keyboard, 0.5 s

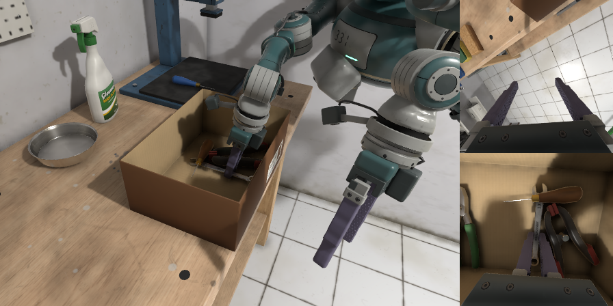R 25 470 530, -20 98 6, 41 3 91, 12. L 162 344 248, -24 94 -24, 66 34 67, 80. Camera 1368, 3 62 78, 100 -5 0

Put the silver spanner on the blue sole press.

R> a3 r1 s10 k1 q10 j1 x12
